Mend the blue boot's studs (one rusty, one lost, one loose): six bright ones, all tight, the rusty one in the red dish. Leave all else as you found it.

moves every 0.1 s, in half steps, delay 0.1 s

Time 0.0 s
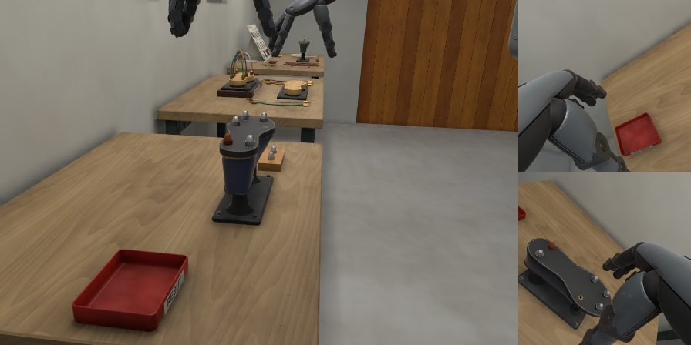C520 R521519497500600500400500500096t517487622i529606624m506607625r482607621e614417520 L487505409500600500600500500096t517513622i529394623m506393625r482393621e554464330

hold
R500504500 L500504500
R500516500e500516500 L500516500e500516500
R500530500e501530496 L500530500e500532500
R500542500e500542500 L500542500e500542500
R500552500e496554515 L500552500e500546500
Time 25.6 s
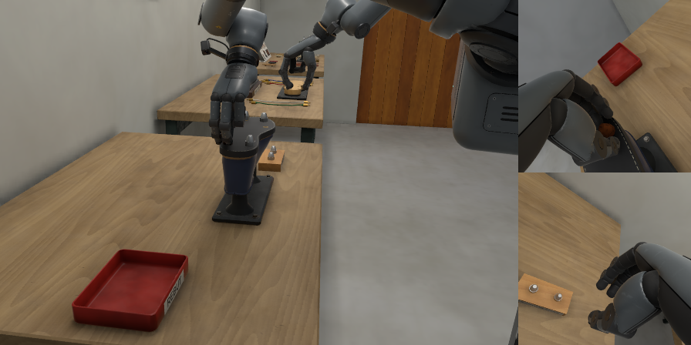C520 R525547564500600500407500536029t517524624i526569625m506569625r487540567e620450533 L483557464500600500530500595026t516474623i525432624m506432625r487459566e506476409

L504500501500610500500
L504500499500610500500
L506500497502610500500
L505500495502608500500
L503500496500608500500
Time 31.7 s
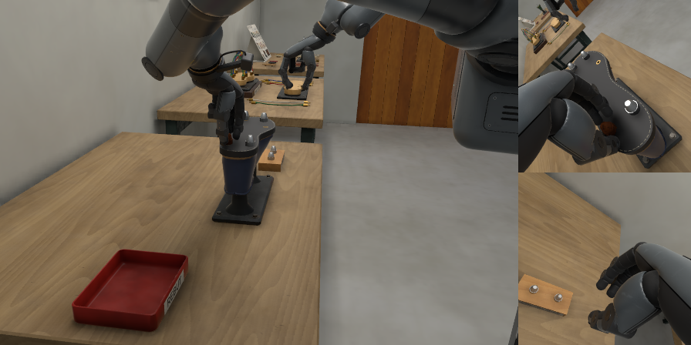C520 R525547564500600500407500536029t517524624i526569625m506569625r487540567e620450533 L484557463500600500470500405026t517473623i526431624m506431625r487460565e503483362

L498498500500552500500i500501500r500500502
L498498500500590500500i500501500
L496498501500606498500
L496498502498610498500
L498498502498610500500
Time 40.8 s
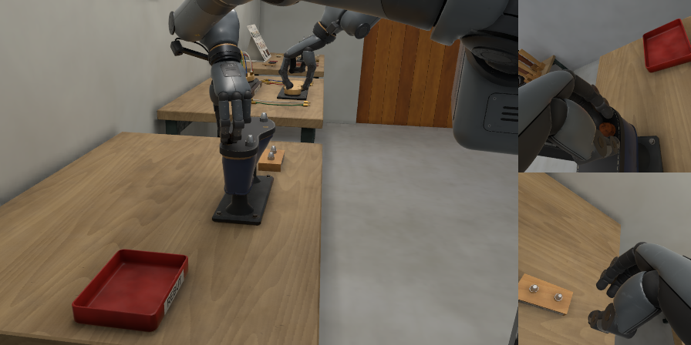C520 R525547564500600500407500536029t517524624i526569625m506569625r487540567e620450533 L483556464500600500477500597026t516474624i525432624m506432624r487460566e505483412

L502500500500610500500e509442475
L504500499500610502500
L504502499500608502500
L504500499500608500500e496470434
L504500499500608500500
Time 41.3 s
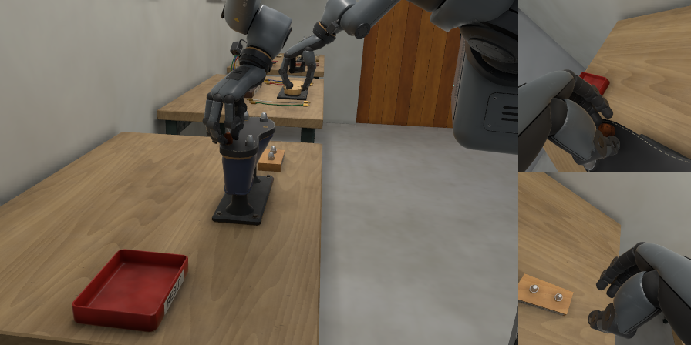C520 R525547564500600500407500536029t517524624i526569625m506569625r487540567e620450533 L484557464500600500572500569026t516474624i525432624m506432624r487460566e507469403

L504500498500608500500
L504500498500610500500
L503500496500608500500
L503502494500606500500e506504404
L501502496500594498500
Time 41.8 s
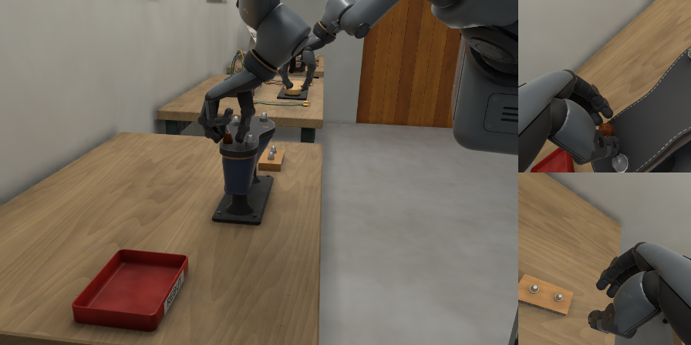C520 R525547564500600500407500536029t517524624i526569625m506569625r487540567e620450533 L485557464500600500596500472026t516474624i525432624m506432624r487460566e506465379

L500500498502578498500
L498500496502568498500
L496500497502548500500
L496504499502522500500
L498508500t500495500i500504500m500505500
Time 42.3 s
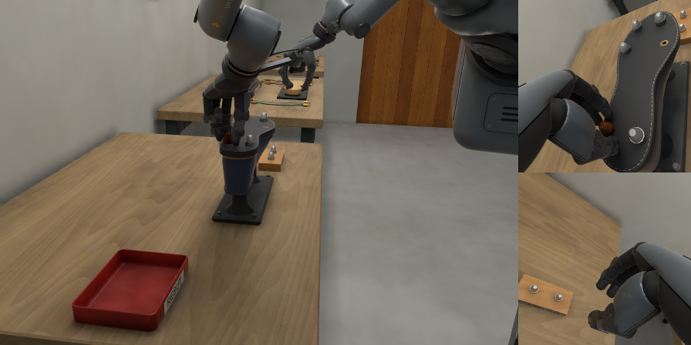C520 R525547564500600500407500536029t517524624i526569625m506569625r487540567e620450533 L485557463499600500554500416026t516474624i525432624m506432624r487460566e507470363

hold
Li500504500
Lt501495500i500504500m500505500
Lt501495500i500504500m500505500
Li500504500m500499500
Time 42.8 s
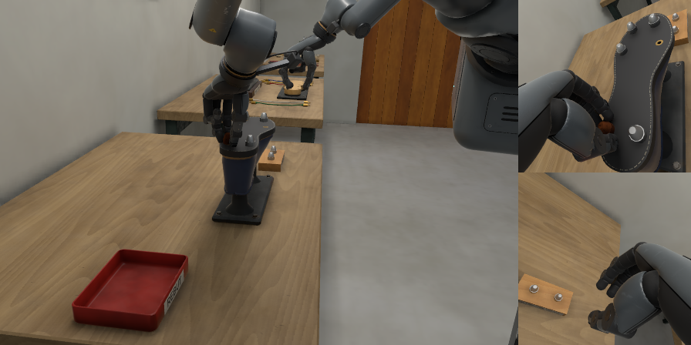C520 R525547564500600500407500536029t517524624i526569625m506569625r487540567e620450533 L485558463500600500552501414017t516470624i525436624m506437625r487460566e507471363

Lt500495500m500499500
Lt500495499m500503499
Lt501489496i500504498m500507497r500500498
Lt502484494i499508497m500510496r500500497
L500504500498484498500t502484494
L500502500498458498500r500500497
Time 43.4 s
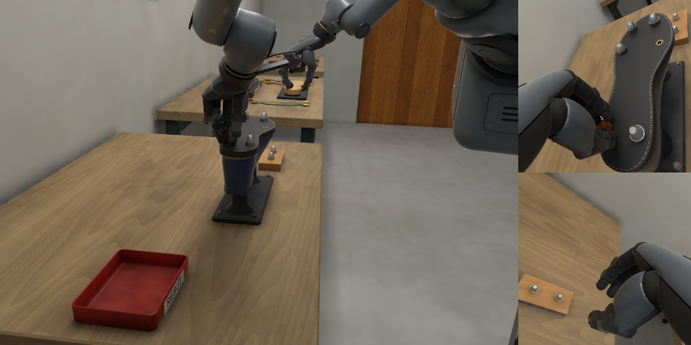C520 R525547564500600500407500536029t517524624i526569625m506569625r487540567e620450533 L485558463500600500553500415011t516466623i525439624m506438624r487460564e507471363

L500502502500440500500i499508498m500509497r500500497
L498502502500428502500
L498502502500410500500r500500497
L496504502500394500500
L496502502500388500500
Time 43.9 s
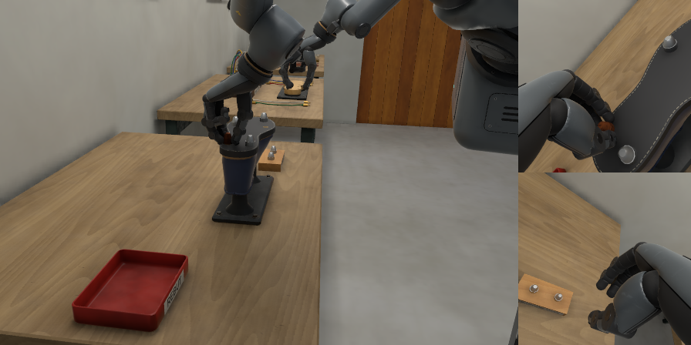C520 R526547564500600500407500536029t517524624i526569625m506569625r487540567e620450533 L485558464501600501594499467010t516466623i525440624m506439624r487460560e506466375

L496502502498388500500t503484495r500499498
L494502503498388500500
L494502501498388500500
L496502501500388498500i500505498m500507497r500499499e501538574
L496500501500388498500
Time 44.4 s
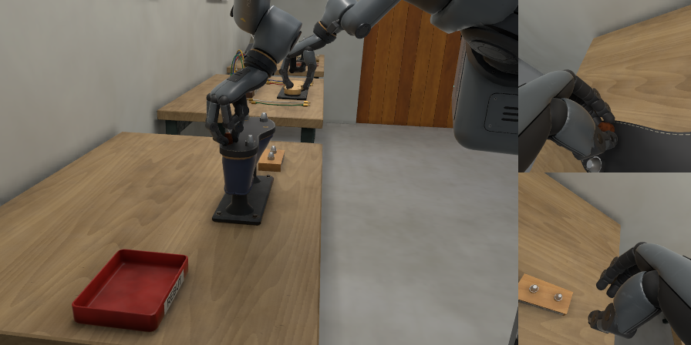C520 R526547564500600500407500536029t517524624i526569625m506569625r487540567e620450533 L484558464500600500576500565010t516467623i525441624m506439624r487459558e505471399

L496500499498390500500
L496500499498390500500
L496498499500388500500e499542526
L496498497502388500500
L496496497502388500500
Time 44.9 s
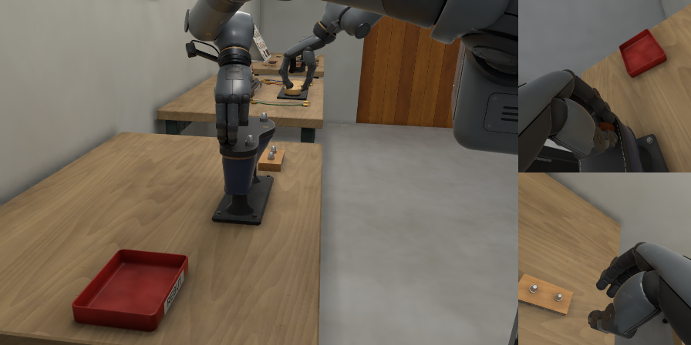C520 R525547564500600500407500536029t517524624i526569625m506569625r487540567e620450533 L484557464499600500482500598010t516466623i525440624m506438625r487458557e505482411

L498496496500388498500
L498496496500390498500
L498496496500388500500
L499496496502388500500e478508426
L501496496502388500500i499508498m500510497r500499499
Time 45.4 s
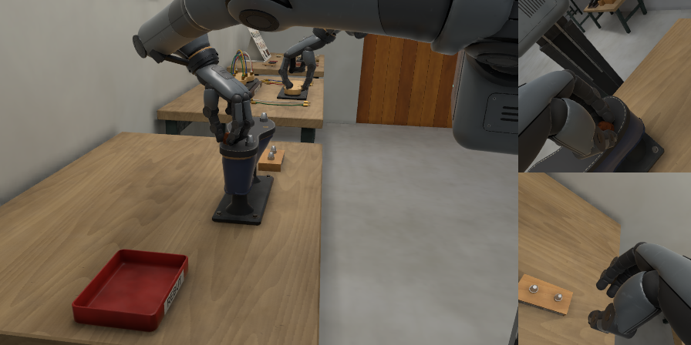C520 R525547564500600500407500536029t517524624i526569625m506569625r487540567e620450533 L484557463500600499406500534010t516466623i525439624m506438625r487458557e501493403

L502498498502388500500
L502498498502388500500
L502498498502388500500
L502500498502388500500
L502500500502388500500e523462408
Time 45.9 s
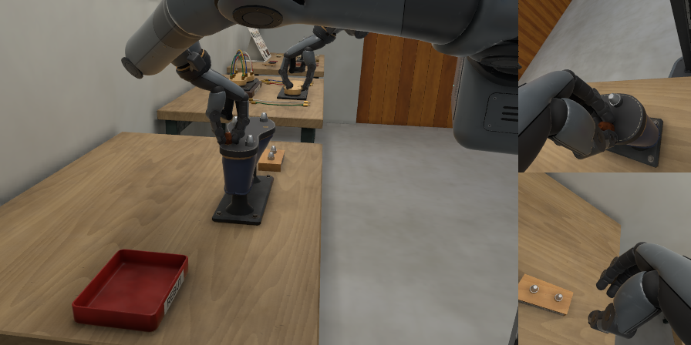C520 R525547564500600500407500536029t517524624i526569625m506569625r487540567e620450533 L484557463500600499424499435010t516466623i525440625m506439625r486457556e499491377

L502500500502402500500t502490497i500505498m500506497
L500498500502444500500t500497500i500501500m500501500
L498496500502482500500t500501500i500499500m500499500
L498496498t500501500i500498500m500499500
Lt500501500i500498500m500498500
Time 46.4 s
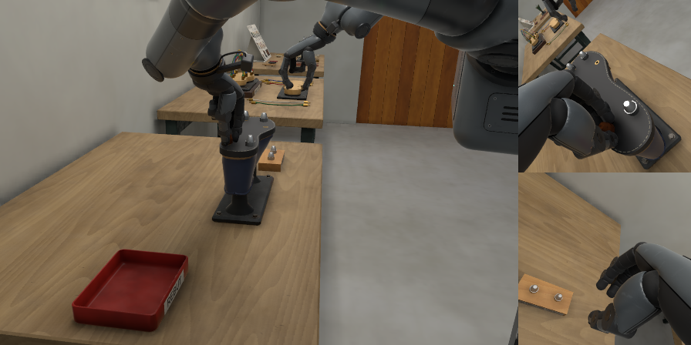C520 R525547564500600500407500536029t517524624i526569625m506569625r487540567e620450533 L485557463500600500470500405013t516468624i525439625m506437626r486457556e503483363

Lt500502500i500498500m500498500
Lt500506500i501494500m500495499r500501502
Li501494500r500501505
Lr500501505
L500500500500502500500t501502500i500499500m500499500r500501505
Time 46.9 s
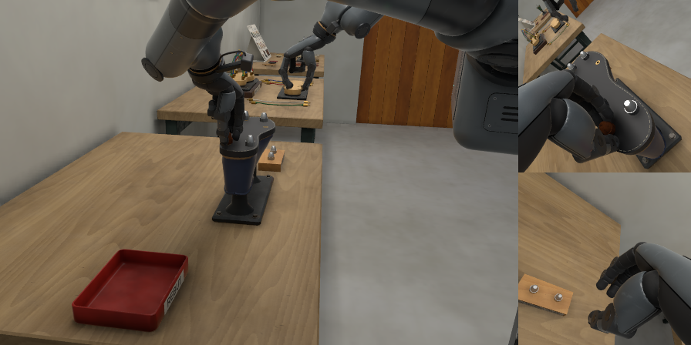C520 R525547564500600500407500536029t517524624i526569625m506569625r487540567e620450533 L485557463500600500470500405024t516473624i525432625m506432625r487458559e503483362

L500498500500532500500m500501500r500501505
L498496500500578500500m500501500r500501505
L496498502500604500500
L496498502500610500500
L498498502498610500500
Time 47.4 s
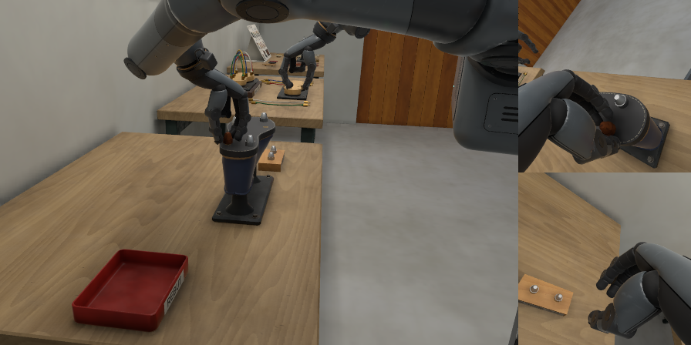C520 R525547564500600500407500536029t517524624i526569625m506569625r487540567e620450533 L484556463500600501422500438025t517474624i525432625m506432625r487459566e500489371

L498498502498610500500
L498498502498610500500
L498498502498610500500
L498498502498612500500
L501500504500612502500e521476572
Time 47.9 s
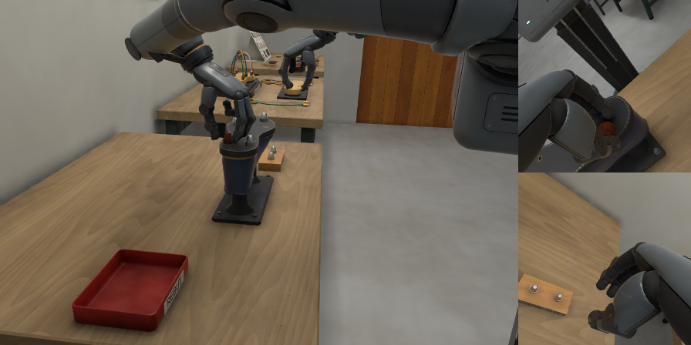C520 R525547564500600500407500536029t517524624i526569625m506569625r487540567e620450533 L483556463501600501407500536025t517474624i525432625m506432625r487459566e499493399

L501500504500610502500
L500500502498610502500e521456538
L500500502498610502500e523438523
L500500502500610502500
L502502500500610500500
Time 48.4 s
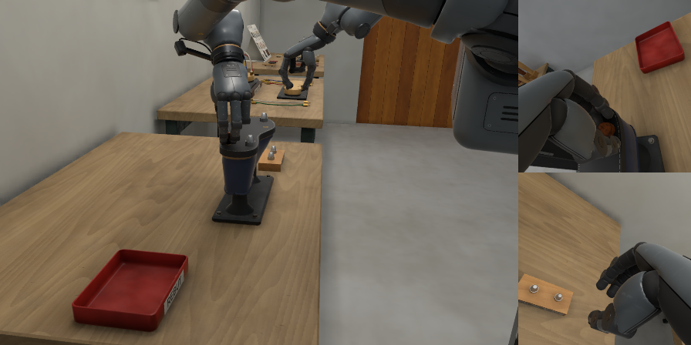C520 R525547564500600500407500536029t517524624i526569625m506569625r487540567e620450533 L483556464500600500484500599025t517474624i525432625m506432625r487459566e505483412

L504502499500610500500
L502500502500610502500
L504500501500610502500
L504500499500608500500
L504500498500608500500
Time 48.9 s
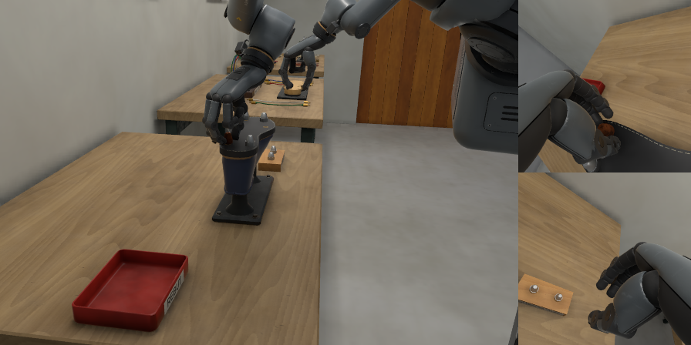C520 R525547564500600500407500536029t517524624i526569625m506569625r487540567e620450533 L484557464500600500578500562025t517474624i525432625m506432625r487459566e507469404

L504500498500608500500
L506500497500608500500
L504500498500610500500
L503500496500608500500
L501500494502596498500
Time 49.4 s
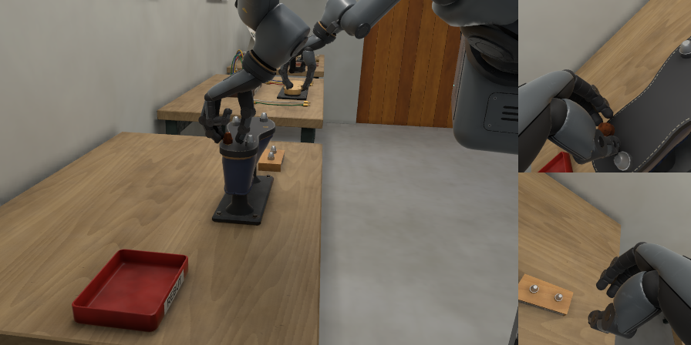C520 R525547564500600500407500536029t517524624i526569625m506569625r487540567e620450533 L485557464500600499593500464025t517474624i525432625m506432625r487459566e507464381

L499502494502578498500
L498502496500568498500
L498502498500552500500
L496504501502524500500
L496506501t500495500i499506500m500505500
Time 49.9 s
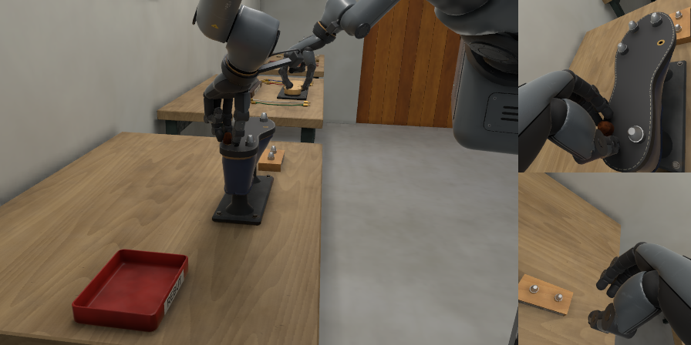C520 R525547564500600500407500536029t517524624i526569625m506569625r487540567e620450533 L485557463499600500553500415025t517474624i525432625m506432625r487459566e507470364

L500504500500500498500
Lt500494500i499506500m500505500
Lt500494500i499506500
Lt500495500i499506500m500500499
Lt500494500i500501500
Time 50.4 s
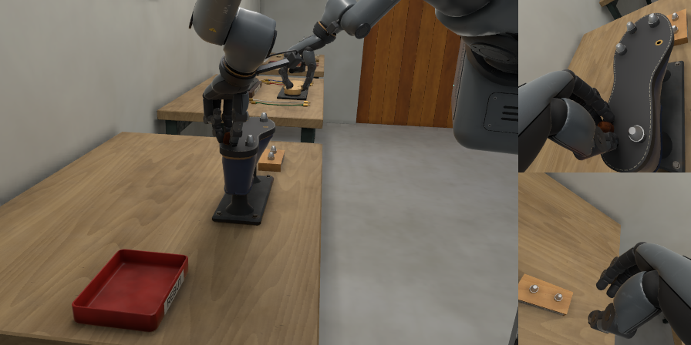C520 R525547564500600500407500536029t517524624i526569625m506569625r487540567e620450533 L485558463500600500552500414014t517468624i525439625m506437625r487459566e507471363

Lt500497499i500504499m500502499
Lt501491497i499506498m500505499r500500499
Lt502485495i499510497m500508498r500500497
Lt502483494i499512496m500509497
L500504498500488500500i499511496r500500497
L500504500500462500500t502483494m500508497r500500497
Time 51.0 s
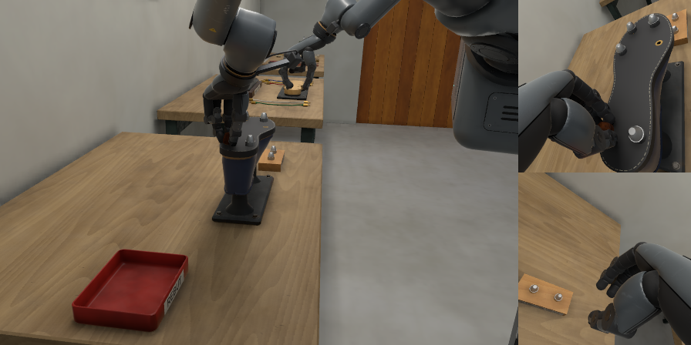C520 R525547564500600500407500536029t517524624i526569625m506569625r487540567e620450533 L485558463500600500553500415010t517466624i525441625m506438624r487459564e507471363

L498504500498442498500
L498504500500432500500m500509497r500500497
L496504501500414500500
L496504501500396500500r500499497
L496504501498388500500e497496601
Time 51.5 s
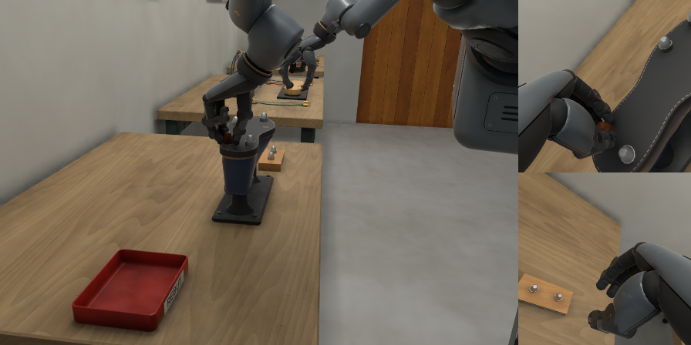C520 R526547564500600500407500536029t517524624i526569625m506569625r487540567e620450533 L485558464501600501593499463009t516466623i525442625m506438624r487459560e506466374

L496504501498388500500
L496502501498388500500t503483494i499509497r500499498
L496502499498388500500
L496502499498388500500
L496502499498388500500
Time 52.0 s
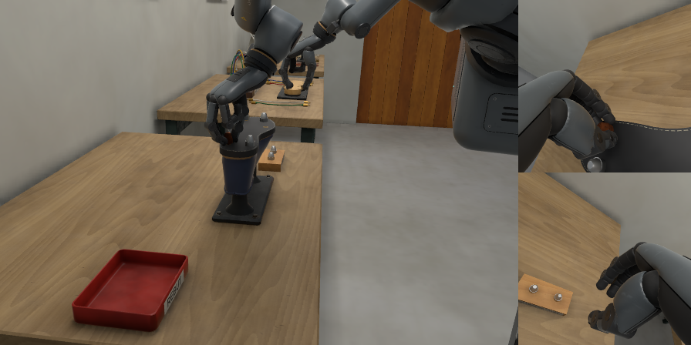C520 R525547564500600500407500536029t517524624i526569625m506569625r487540567e620450533 L484558464500600500579500562010t516466623i524442625m506439624r486458557e505469399

L496500499500388500500
L498500498500388500500e499546538
L498500496500388500500
L498498498500390500500e496542515
L498498498500390500500
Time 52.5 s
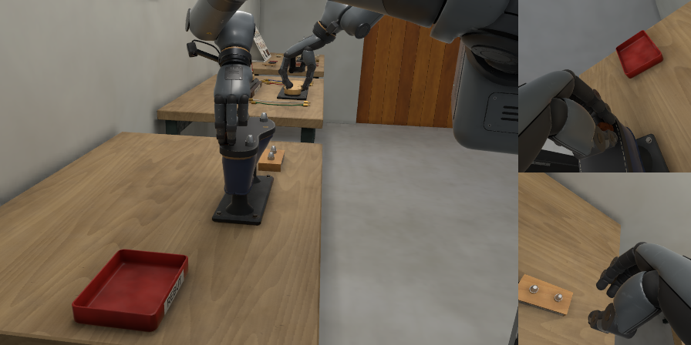C520 R525547564500600500407500536029t517524624i526569625m506569625r487540567e620449533 L483558464500600500485500599010t516466623i524442625m506438625r486458556e505482411

L500498498500390500500
L500496498500390500500
L500496498500390500500
L500498498502390500500e479508430
L502498498502390500500
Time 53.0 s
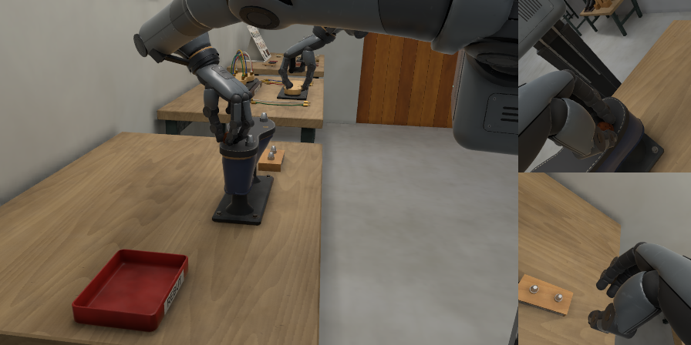C520 R525547564500600500407500536029t517524624i526569625m506569625r487540567e619450533 L484557463500600499407500537010t516466623i525441625m506438625r486458556e501492404

L502498500502390502500
L502498500502390502500
L502500500502388500500
L502500500502390500500
L502500502502390502500
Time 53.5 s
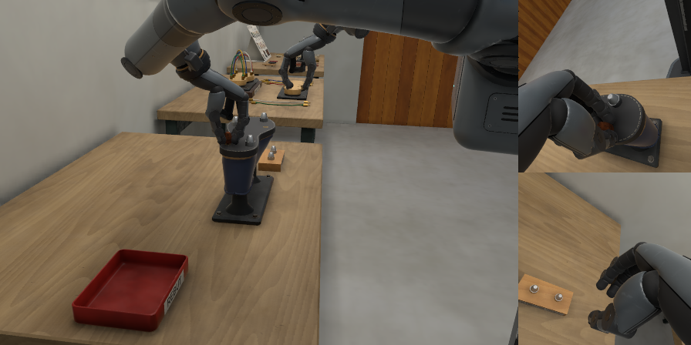C520 R525547564500600500407500536029t517524624i526569625m506569625r487540567e619450533 L484557463500600499421500438009t517466623i525441625m506438625r486458556e499490378

L502502502502398502500e525456426
L500500502502436500500
L498500500502478500500
L498502500t503484495m500509496
hold
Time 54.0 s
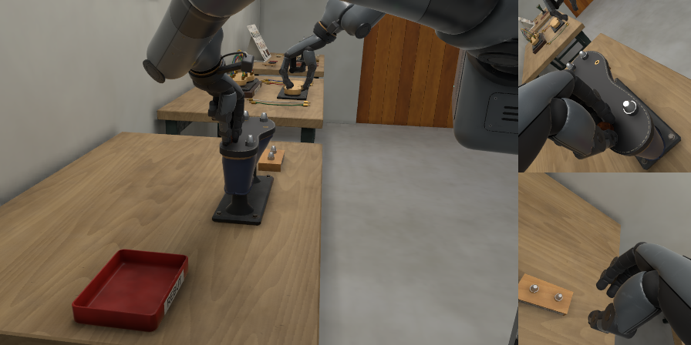C520 R526547564500600500407500536029t517524624i526569625m506569625r487540567e619449533 L485558463500600500470500405009t517466623i525441625m506438625r486458556e503483363

hold
L498494500
L498486500
L498476500t501485495i499508497m500508496
L502470500t501484495i499509497
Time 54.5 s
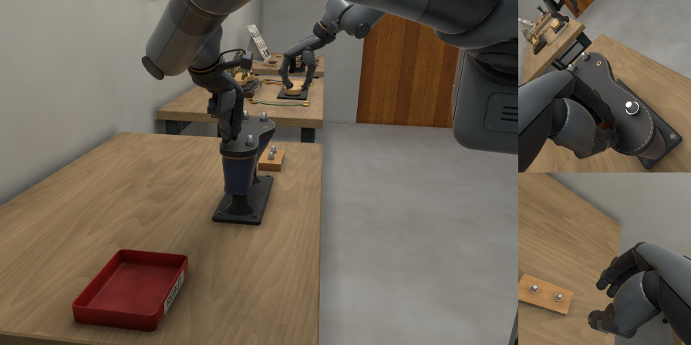C520 R525547564500600500407500536029t517524624i526569625m506569625r487540567e619449533 L484556463500600500470500405009t518466623i525441625m506439624r486458556e503482363

L502468500
L502470500i499508497
L500482500m500509496
L500494500
hold
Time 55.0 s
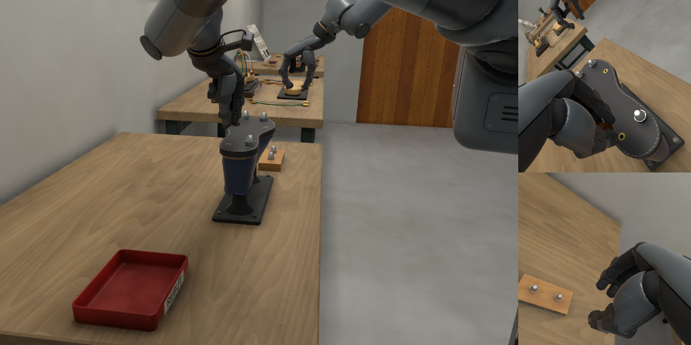C520 R525547564500600500407500536029t517524624i526569625m506569625r487540567e619449533 L485549463500600500470500405009t518466624i524442625m506439624r486458556e504479362

hold
Re507506505
Re520518518
R502498502e530530528
Re534538532
Re532542530
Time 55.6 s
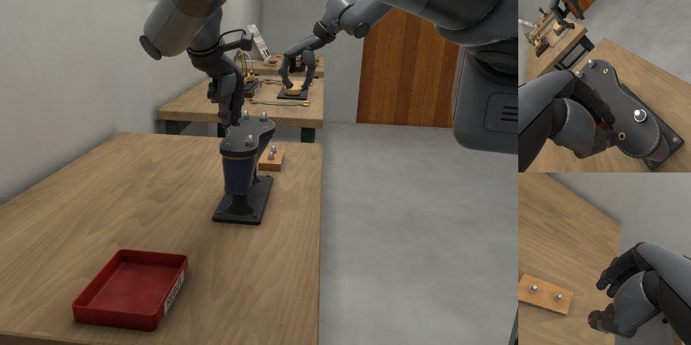C520 R525547564500600500407500536029t517524624i526569625m506569625r487540567e623453537 L485549463500600500470500405009t518466624i524442625m506439624r486458556e504479362

R498504498500492500500e524540527 L497498490
R493512491500476500500e514542528 L484494466
R486520486500458500500 L472496439500498500500
R482528484500442500500 L464500420t501483494
R480534482500430500500e516654564 L458506409
